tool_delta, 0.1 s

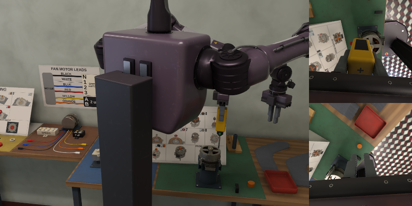R 512 488 1124, 0 100 0, 59 0 -81, 15. L 300 490 1163, -1 100 0, -28 0 -96, 42. Base. Camera 1606, 0 35 94, 100 0 0

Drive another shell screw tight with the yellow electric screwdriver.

R500500500500500500500 L500500504500500502490 B500500500
